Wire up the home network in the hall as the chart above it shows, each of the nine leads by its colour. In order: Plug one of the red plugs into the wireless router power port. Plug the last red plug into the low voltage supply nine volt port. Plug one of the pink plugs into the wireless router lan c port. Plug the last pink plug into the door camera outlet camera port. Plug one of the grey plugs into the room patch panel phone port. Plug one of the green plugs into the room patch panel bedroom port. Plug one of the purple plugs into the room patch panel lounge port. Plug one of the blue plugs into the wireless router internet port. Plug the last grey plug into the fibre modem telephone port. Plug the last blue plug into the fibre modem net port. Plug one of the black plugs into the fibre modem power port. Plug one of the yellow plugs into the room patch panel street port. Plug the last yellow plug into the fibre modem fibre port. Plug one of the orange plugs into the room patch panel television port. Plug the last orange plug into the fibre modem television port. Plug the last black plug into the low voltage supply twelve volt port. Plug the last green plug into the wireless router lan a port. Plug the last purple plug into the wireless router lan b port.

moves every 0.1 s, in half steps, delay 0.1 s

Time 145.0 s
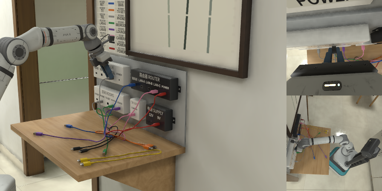C513 R462591716538589527558500419014e382549628

R525500516
R504504502500500500500
hold
hold
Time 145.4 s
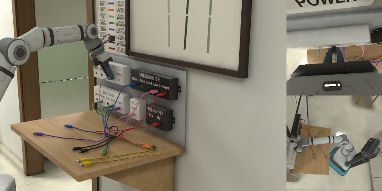C513 R462591716537589527558500419014e383550629

hold
hold
hold
R500504500
R498504498
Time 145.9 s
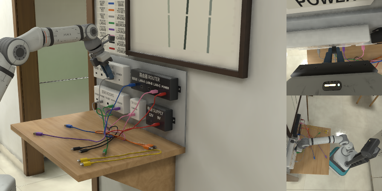C513 R462591716537589527558500419014e382549628

hold
hold
R500500500500500500500
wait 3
R500500500500500500510
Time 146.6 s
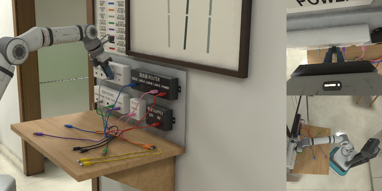C513 R462591716538588527558500419014e382549627

R500500500500500500509
hold
hold
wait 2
R483486489498500502500
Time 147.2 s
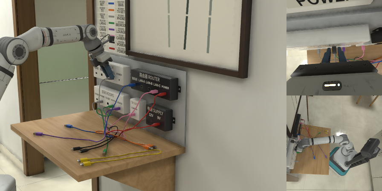C513 R462591716538588527558500419023e382549627

R466474476
R445466460
R435474453500498500500
R442484462500484500500
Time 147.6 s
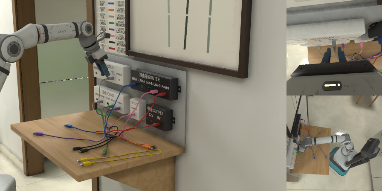C513 R456587711538589527558500419023e377545623

R458496475500468502500
R469508482498454502500
R467512482498446502500
R461518479498440502500
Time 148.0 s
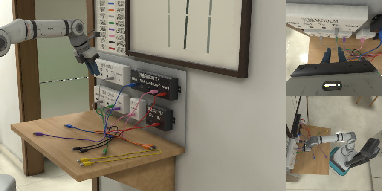C513 R446585705531589534573500432023e369539613

R459524477498434502500
R458528475498428502500
R458528475498426500500
R460532475498426500500
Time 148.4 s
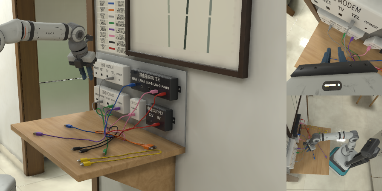C513 R438590700512590543596501472023e367537607

R460536475498426500500
R462538475498426500500
R463538477496426500500
R469536480496430500500
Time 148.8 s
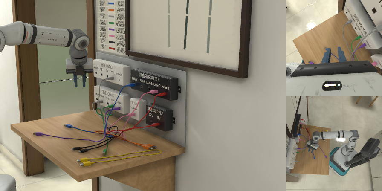C513 R429597695489590542597501524023e369537606

R473536482498434500500
R477532486498440500500
R481532489498448500500
R485542491500460498500
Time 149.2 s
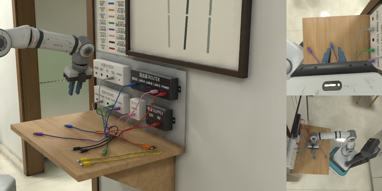C513 R423604691471590531575501566023e373539610

R484556493500472500500
R484570497500484500500
R486576501
R488566503
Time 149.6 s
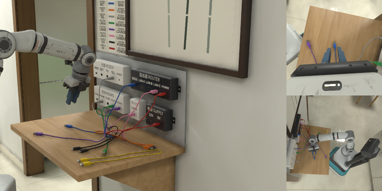C513 R420616690465591524559501581023e376541613

R492550503
R496528502
R498510500
hold
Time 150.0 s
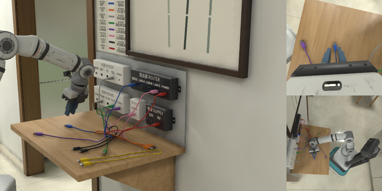C513 R418626690465591524558501581023e377542614

hold
R500512502500502498520
R498526504
R496538506
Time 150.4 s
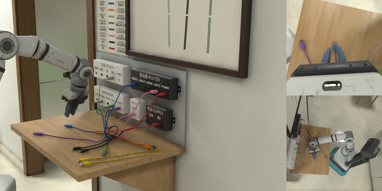C513 R418628691466591524559500581028e377542615

R498540506498502498500
R496538506
R496534504
R496528504
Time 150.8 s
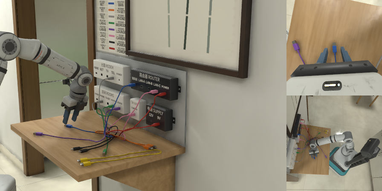C513 R417636692467591524560500580043e378543617

R498520502
hold
R500502500
hold
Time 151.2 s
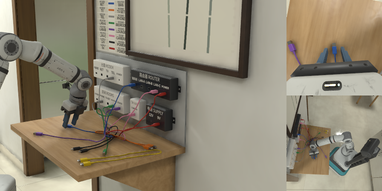C513 R417640692467591524560500580043e379544618

hold
R498500500500500500460
R498500500500500500460
R500500500500500500460
R500498500500500500466
hold
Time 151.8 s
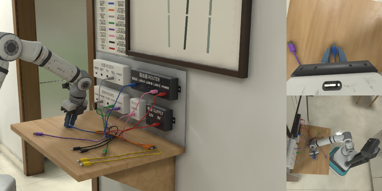C513 R417640692467591524560500580020e379544618

hold
R500500500
hold
R500488500
R502466498
R504440496
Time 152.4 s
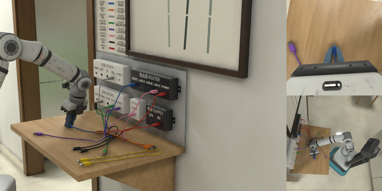C513 R417639692467591524560501580014e379543618

R506420494
R508414495500504500500
R508416495502512500500
R508424497502526502500
